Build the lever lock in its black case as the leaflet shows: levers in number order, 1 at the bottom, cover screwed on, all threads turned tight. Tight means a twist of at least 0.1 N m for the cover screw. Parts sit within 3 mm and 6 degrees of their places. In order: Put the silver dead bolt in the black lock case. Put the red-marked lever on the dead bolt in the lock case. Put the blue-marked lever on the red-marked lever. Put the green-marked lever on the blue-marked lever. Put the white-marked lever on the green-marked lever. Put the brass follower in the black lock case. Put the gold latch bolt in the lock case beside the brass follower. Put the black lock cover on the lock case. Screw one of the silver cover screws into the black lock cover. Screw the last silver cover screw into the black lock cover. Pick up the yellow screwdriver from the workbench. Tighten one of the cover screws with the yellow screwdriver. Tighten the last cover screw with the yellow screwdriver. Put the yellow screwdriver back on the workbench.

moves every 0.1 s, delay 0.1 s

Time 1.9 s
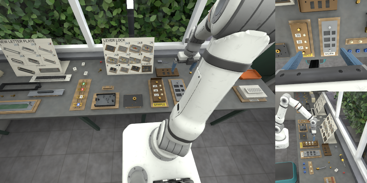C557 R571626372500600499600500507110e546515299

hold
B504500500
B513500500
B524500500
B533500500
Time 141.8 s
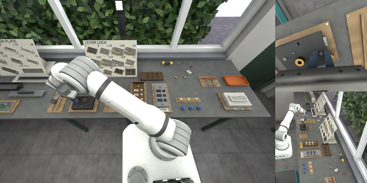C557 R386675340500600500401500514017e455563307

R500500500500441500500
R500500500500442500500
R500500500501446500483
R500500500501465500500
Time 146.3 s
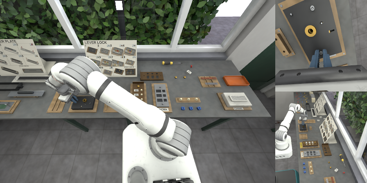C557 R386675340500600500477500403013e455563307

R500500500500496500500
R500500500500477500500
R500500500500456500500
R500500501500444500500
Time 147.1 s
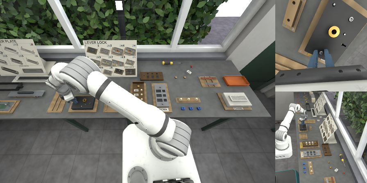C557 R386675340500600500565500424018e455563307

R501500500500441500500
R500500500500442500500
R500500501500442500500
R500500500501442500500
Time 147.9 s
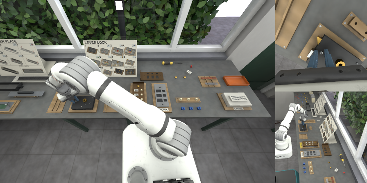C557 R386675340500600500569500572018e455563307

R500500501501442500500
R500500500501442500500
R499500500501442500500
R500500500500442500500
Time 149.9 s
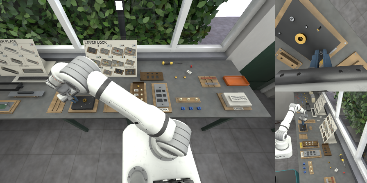C557 R386675340500600500429500430010e455563307

R500500500500558500500
R500500500500558501500
R500500500500558501500
R500500500499559500500
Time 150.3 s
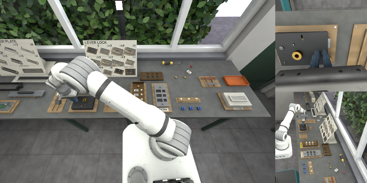C557 R386675340500600500401500513010e455563307

R500500499499559500500
R500500500500558500500
R500500499500558500500
R500500499499559500500
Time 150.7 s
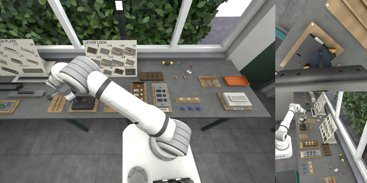C557 R386675340500600500435500576010e455563307

R500500499499559500500
R500500499499558500500
R500500499500558500500
R500500499500558501500
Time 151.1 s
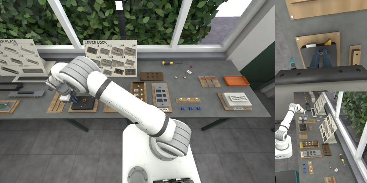C557 R386675340500600500523500597010e455563307

R500500499499558501500
R500500499499559500500
R500500499499559500500
R500500499500558500500
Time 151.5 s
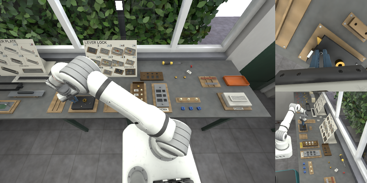C557 R386675340500600500588500548010e455563307

R500500499499558500500
R500500499499558501500
R500500499499559501500
R500500499500559500500
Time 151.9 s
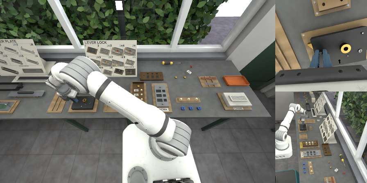C557 R386675340500600500594500467010e455563307

R500500499499558500500
R500500499499558500500
R500500499500558500500
R500500499500559500500
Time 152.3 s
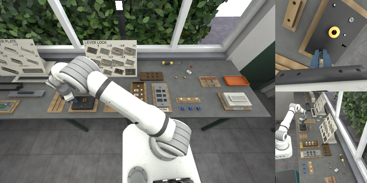C557 R386675340500600500539500408010e455563307

R500500499500555501500
R500500499500535501500
R500500499500514500500
hold
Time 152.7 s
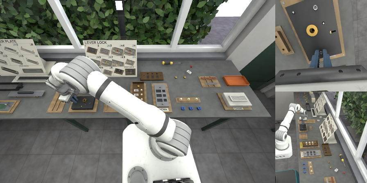C557 R386675340500600500480500402010e455563307

hold
R500500499499499500510
R500500499499499500508
hold
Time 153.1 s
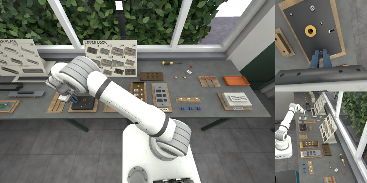C557 R386675340500600500477500403010e455563307

R500500500
R500500501500496500500
R500500501500480500500
R500500500501462500500
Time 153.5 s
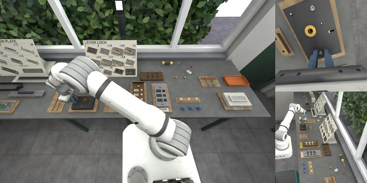C557 R386675340500600500482500402018e455563307

R500500500501451500500
R500500500500449500500
R500500500500449500500
R500500500500449500500
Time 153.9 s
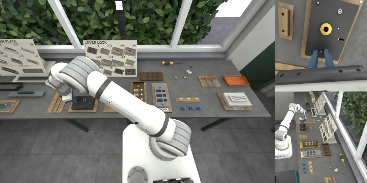C557 R386675340500600500540500408018e455563307

R500500500500449500500
R500500500500450500500
R501500501500450500500
R501500500501449500500
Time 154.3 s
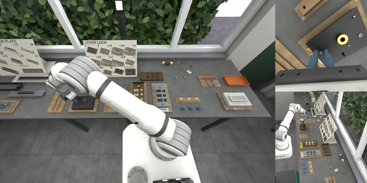C557 R386675340500600500591500458018e455563307

R500500500501449500500
R499500500500449500500
R499500500500450500500
R500500500500453500482
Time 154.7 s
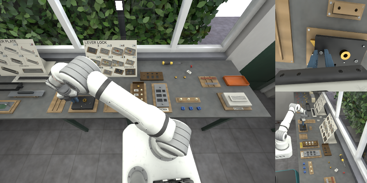C557 R386675340500600500596500529018e455563307

R501500500500469500500
hold
hold
R499500500501503500500
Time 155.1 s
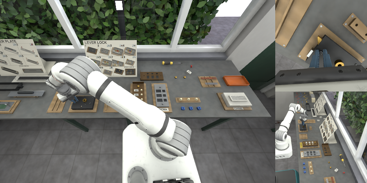C557 R386675340500600499573500568010e455563307

R499500500500520500500
R499500500500539500500
R500500500500549500500
R500500500500551501500
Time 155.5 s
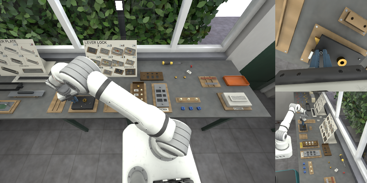C557 R386675340501600500593499537010e455563307

R500500500500551501500
R500500500500551501500
R500500500499551500500
R500500500499551500500
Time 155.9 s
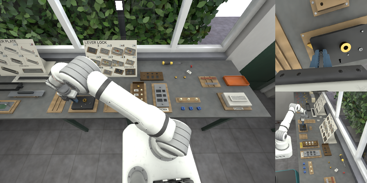C557 R386675340500600500594500466010e455563307

R500500500500550500500
R500500500500550500500
R500500500500551500500
R500500500500551500500
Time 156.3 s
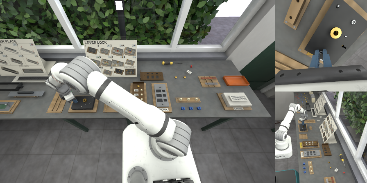C557 R386675340500600500556500417009e455563307

R501500500500551500500
R500500500500548501500
R500500499500531501500
R500500499500512500500
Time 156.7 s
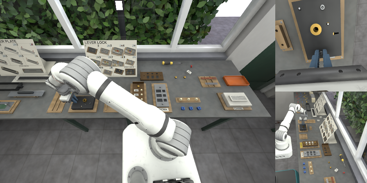C557 R386675340500600500482500402010e455563307

hold
hold
R500500500499500500510
R500500500499500500508
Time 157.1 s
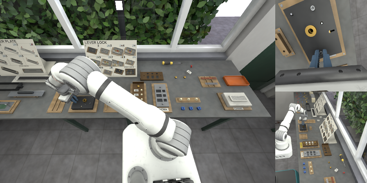C557 R386675340500600500477500403010e455563307

hold
hold
R500498500500500500531
R500490500501500500500
